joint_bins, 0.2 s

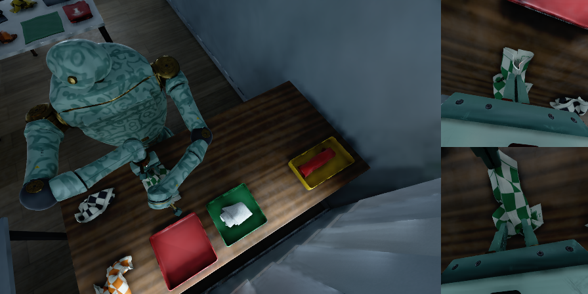R joints 112 12 -111 125 -127 86 88, 366 -16 114, 19 1 -98, 3 -100 0, 30. L joints 79 5 -68 74 128 -137 -61, 488 -3 109, -25 -1 -97, 4 -100 0, 2. Torso joints 256. Base. Camera 763 118 1005, -37 21 -91, 50 87 0

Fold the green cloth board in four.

131 145 124 137 135 119 102 70 127 143 128 144 125 136 143 9 128 128 128 128
